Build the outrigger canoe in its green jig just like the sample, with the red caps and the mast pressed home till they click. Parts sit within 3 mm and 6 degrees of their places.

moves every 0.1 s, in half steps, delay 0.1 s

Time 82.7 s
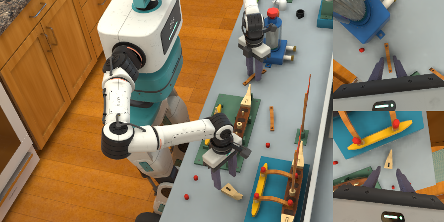C546 R499823481500600500426500433059e430735460 L539832611500600500559500419034e532750685

L498470502
L498476502
hold
hold
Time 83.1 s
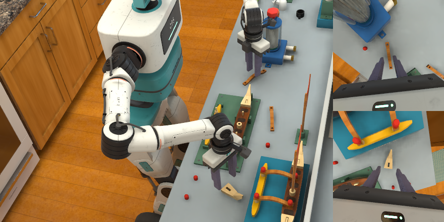C546 R499823481500600500426500433059e430735460 L538827611500600500559500419034e532748685

hold
L502514498
L505526497
L505530497
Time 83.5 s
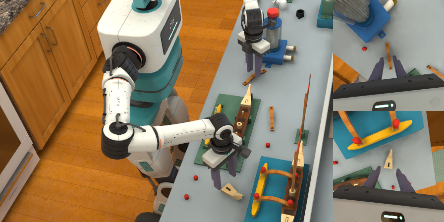C546 R499823481500600500426500433059e430735460 L539830611500600500559500420034e532749685

L502528498
L500516500
hold
hold
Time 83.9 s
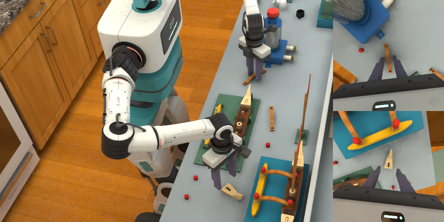C546 R499823481500600500426500433059e430735460 L539834611500600500559500419034e532751684

L500500500500500500466
hold
hold
hold
hold
